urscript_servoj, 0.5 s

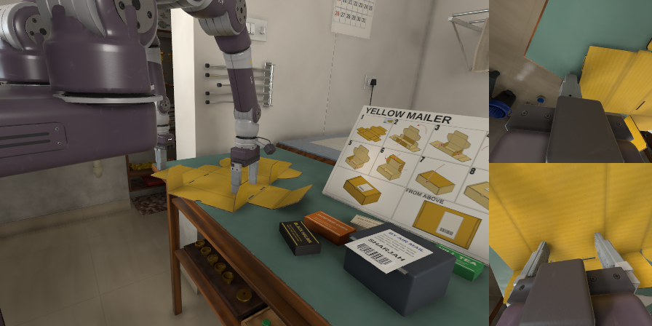R joints -17 61 24 69 0 27 -84, 493 -55 15, 0 0 -100, 98 20 0, 89. L joints 15 51 30 91 0 9 -3, 409 281 12, 0 0 -100, 20 -98 0, 0. Torso joints 743. Base. Camera -98 -565 328, 72 63 -30, 67 -75 4
servoj([-0.2999, 1.0580, 0.4194, 1.1973, 0.0000, 0.4661, -1.4704]) # right
rq_move(13) # right
servoj([0.2574, 0.8873, 0.5188, 1.5849, 0.0067, 0.1491, -0.0578]) # left
rq_move(255) # left
set_torso([0.743])
set_base([0.000, 0.000, 0.0000])

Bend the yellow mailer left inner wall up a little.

servoj([-0.2996, 1.0826, 0.4220, 1.1834, 0.0099, 0.4533, -1.4678]) # right
rq_move(12) # right
servoj([0.2183, 0.8902, 0.5188, 1.5845, -0.0132, 0.1440, 0.0004]) # left
set_torso([0.742])
set_base([0.000, 0.000, 0.0002])
